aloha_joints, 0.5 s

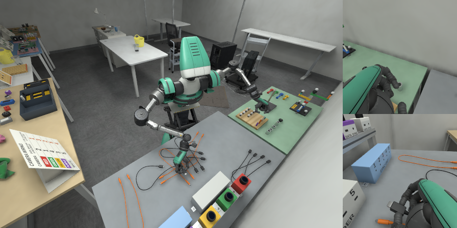R joints 86 56 -96 109 26 -86 157, 594 -283 858, 62 11 -78, 17 -98 0, 6, tips 18 31 107, 18 60 108, 6 45 63, -10 43 56, -22 42 51. L joints 71 115 -63 131 58 -57 107, 441 470 992, 45 -21 -87, -44 -90 -1, 17, tips 17 -25 106, 17 -70 108, 6 -44 74, -10 -40 66, -21 -39 60. Torso joints 213. Base. Camera 945 -535 1748, -68 29 -68, 38 93 2
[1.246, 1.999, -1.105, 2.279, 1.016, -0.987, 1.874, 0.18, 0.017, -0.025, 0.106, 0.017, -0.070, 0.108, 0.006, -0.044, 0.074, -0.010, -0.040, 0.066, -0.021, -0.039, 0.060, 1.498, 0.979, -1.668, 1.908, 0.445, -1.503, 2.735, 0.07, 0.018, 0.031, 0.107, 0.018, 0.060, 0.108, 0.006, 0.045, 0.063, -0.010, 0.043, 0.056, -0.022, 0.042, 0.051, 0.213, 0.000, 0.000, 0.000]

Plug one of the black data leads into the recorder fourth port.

[1.245, 1.999, -1.107, 2.280, 1.014, -0.985, 1.875, 0.18, 0.017, -0.024, 0.106, 0.017, -0.069, 0.108, 0.006, -0.043, 0.074, -0.010, -0.041, 0.065, -0.021, -0.039, 0.060, 1.470, 0.700, -1.639, 1.532, 0.562, -1.474, 2.585, 0.00, 0.019, 0.041, 0.103, 0.021, 0.049, 0.102, 0.006, 0.045, 0.063, -0.010, 0.044, 0.055, -0.021, 0.041, 0.051, 0.214, 0.000, 0.000, 0.000]
